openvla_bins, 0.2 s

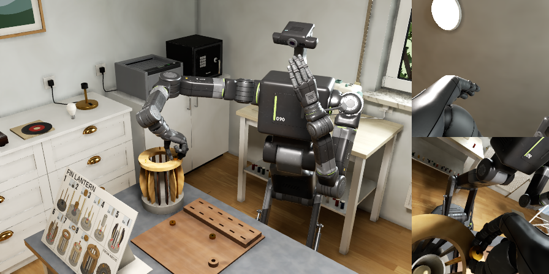R -120 76 1669, 0 90 44, 92 -17 34, 19, tips 14 28 125, 24 62 126, 6 62 126, -10 40 66, -21 39 60. L 329 -244 1476, -34 -81 47, 22 42 88, 96, tips 15 12 123, 21 -106 124, 4 -106 125, -13 -107 122, -28 -104 102. Base. Camera 1885, 0 -90 -44

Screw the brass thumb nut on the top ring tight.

128 128 128 128 128 128 7 129 137 125 128 124 126 128 125 126 128 128 126 128 128 127 128 128 128 128 128 128 255 128 128 128 128 128 128 128 128 128 128 128 128 128 128 128 128 128 128
